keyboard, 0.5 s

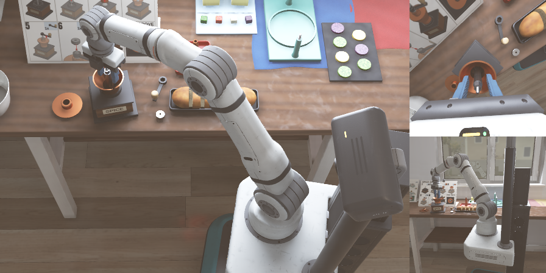R -248 1386 989, 1 100 -1, 85 -1 -52, 40. Base. Camera 1533, 2 87 49, 100 -2 0

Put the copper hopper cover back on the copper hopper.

> r31
